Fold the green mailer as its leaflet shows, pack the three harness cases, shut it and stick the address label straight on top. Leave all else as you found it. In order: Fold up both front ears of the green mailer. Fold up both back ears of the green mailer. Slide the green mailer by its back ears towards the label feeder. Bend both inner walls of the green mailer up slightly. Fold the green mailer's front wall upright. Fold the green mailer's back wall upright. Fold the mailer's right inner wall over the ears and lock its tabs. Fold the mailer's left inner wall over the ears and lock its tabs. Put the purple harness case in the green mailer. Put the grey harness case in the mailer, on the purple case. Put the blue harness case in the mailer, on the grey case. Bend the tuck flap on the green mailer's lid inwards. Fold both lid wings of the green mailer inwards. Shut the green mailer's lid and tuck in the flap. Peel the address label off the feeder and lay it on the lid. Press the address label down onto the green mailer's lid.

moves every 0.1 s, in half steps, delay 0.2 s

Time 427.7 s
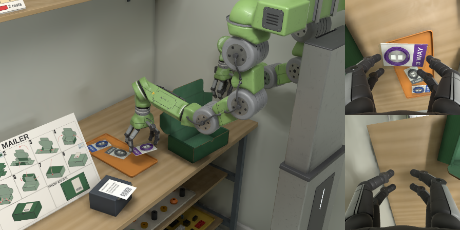C528 R564732750500600500430500429034t519475647i518525647m482524646r482476646e607678686 L474740652497600504416500446096t518558646i518446646m482448647r482543646e537683602

L587492534498488496500t500481500i500528498m500519499r500482498
L582496553498490499500t500483501i500523499m500511500r500489499
L578500565500492500500t500487501i500518500m500496500r500500501
L576500571504494501500t500490501i500514500m500486500r500508501
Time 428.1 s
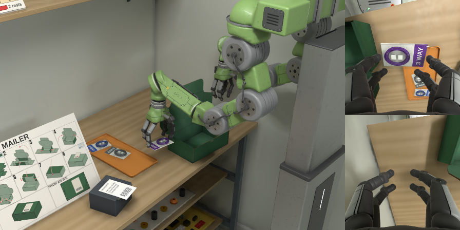C528 R564731750500600500430500429034t519475647i518525647m482524646r482476646e607678686 L491735653499600501423500436094t518558646i518447646m482460647r482534646e545681598

L577500574504496501500t500491501i500511500m500485500r500510501
L575500573504496501500t500493501i500510501r500509501
L577500574t500494501i500509501m500496500r500507501e504500535
Re499502502 L574502572503498500500t500495501i500508501r500506500e505502541
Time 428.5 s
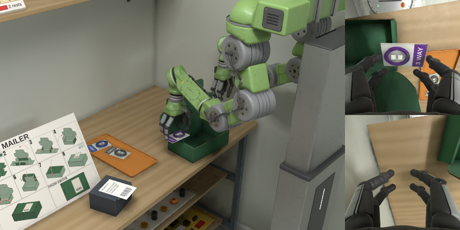C528 R564732750500600500430500429034t519475647i518525647m482524646r482476646e607678686 L508735669497600502427499432095t518558646i518447646m482453647r482535646e548680601

L569500568504498501500i500508500m500499500
L561498562504498501500t500496500i500507500
L543500539t500493500i500512500m500503500r500498499
L521498518t500489500i500517500m500509500r500492499
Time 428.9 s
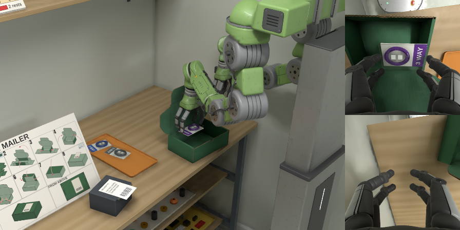C528 R564732750500600500430500429034t519475647i518525647m482524646r482476646e607678686 L523735685496600504428499431096t518558646i518446646m482449647r482543647e550680609

L506498505t500485501i500522500m500514500r500487499
L501498498503500500500t500487501i500519500m500509500r500491500
Lt500489501i500515500m500499500r500499500
Lt500491501i500512501m500490500r500506501
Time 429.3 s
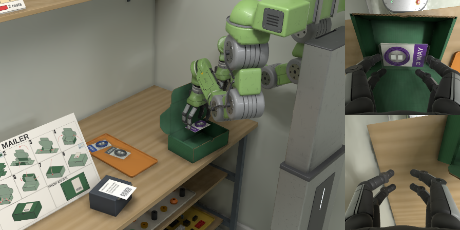C528 R564732750500600500430500429034t519475647i518525647m482524646r482476646e607678686 L529736691495600504428500430095t518558646i518447646m482456647r482537646e551679613

L501504498t500493501i500509501m500492500r500509501
L501530498t500494501i500508501m500494500r500508501
L502558497t500495501i500507500m500497500r500506500
L501568496t500496501m500496500
